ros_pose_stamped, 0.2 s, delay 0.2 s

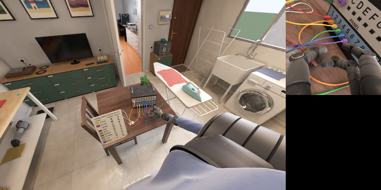R 691 -502 802, 89 19 -42, 39 -80 46, 16, tips 0 -30 169, 15 37 179, -15 -19 132. Base. Camera 122 -54 1736, 61 -39 -69, -54 -84 0
pose: {position: {x: 0.6911, y: -0.5016, z: 0.8021}, orientation: {x: 0.785, y: 0.307, z: 0.532, w: 0.088}}
gripper: {position: 0.0163}
thumb: {thumb_x: 0.0000, thumb_y: -0.0301, thumb_z: 0.1695}
index: {index_x: 0.0152, index_y: 0.0366, index_z: 0.1787}
middle: {middle_x: -0.0152, middle_y: -0.0191, middle_z: 0.1322}
base: {forward: 0.0000, left: 0.0000, turn_left: 0.000}

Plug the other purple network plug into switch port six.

pose: {position: {x: 0.6909, y: -0.5016, z: 0.8023}, orientation: {x: 0.785, y: 0.307, z: 0.531, w: 0.088}}
gripper: {position: 0.0282}
thumb: {thumb_x: 0.0000, thumb_y: -0.0296, thumb_z: 0.1696}
index: {index_x: 0.0152, index_y: 0.0468, index_z: 0.1784}
middle: {middle_x: -0.0152, middle_y: -0.0024, middle_z: 0.1513}
